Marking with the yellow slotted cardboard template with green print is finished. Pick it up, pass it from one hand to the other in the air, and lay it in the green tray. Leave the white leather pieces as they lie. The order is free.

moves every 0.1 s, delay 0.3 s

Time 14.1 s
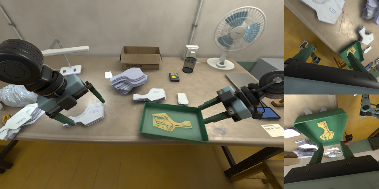C543 R558592317432573508488500401054e634531249 L454580314528594517577467554110e372520266

R500500500
hold
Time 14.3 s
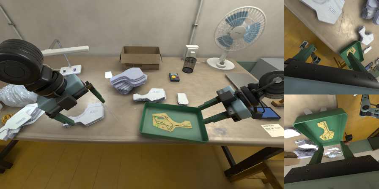C543 R558592317432573508488500401054e634531249 L454580314528594517577467554110e372519266

hold
hold
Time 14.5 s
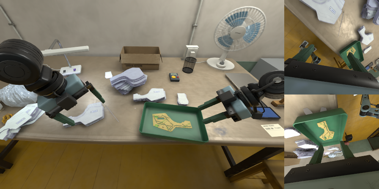C543 R558592317432573508488500401054e634531249 L454580314528594517577467554110e372519266

hold
hold
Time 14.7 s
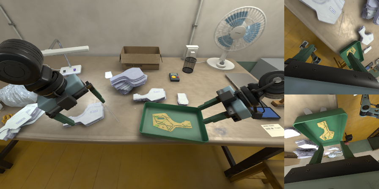C543 R558592317432573508488500401054e634531249 L454580314528594517577467554110e372519266

hold
hold
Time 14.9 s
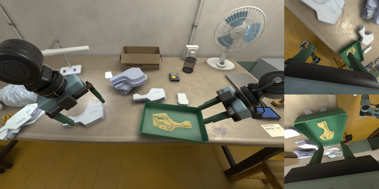C543 R558592317432573508488500401054e634531249 L454580314528594517577467554110e372519266

done
